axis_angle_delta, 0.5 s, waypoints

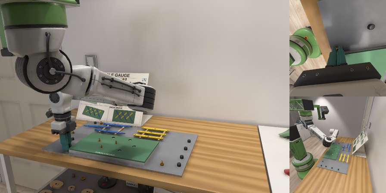R 564 211 28, 0 0 -100, 100 7 0, 6. Base. Camera -76 -484 461, 87 43 -25, 44 -90 -4

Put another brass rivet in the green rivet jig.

position: 0.0 0.0 1.2; gripper: 0.0
base: 0.0 0.0 0.0
